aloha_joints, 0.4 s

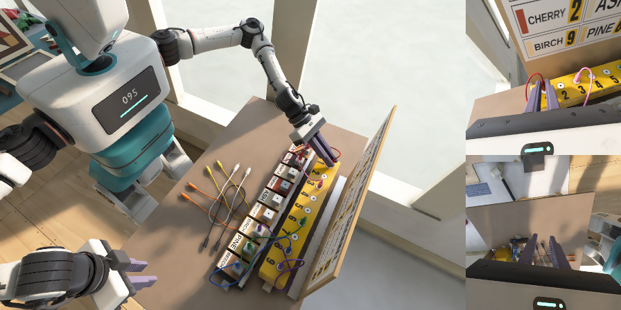R joints 92 76 -82 116 104 -86 -34, 397 -298 171, 7 25 -96, -96 26 0, 33. L joints 84 59 -102 97 38 -33 -120, 661 289 103, 79 -14 -60, -18 -98 0, 12. Torso joints 343. Base. Camera 655 -271 788, -35 49 -80, 84 53 -4
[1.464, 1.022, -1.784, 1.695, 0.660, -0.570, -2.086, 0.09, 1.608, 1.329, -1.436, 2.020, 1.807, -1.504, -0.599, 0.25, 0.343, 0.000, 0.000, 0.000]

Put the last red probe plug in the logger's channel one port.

[1.343, 1.042, -1.723, 1.703, 0.440, -0.519, -1.938, 0.00, 1.609, 1.321, -1.436, 2.012, 1.808, -1.508, -0.598, 0.25, 0.342, 0.000, 0.000, 0.000]
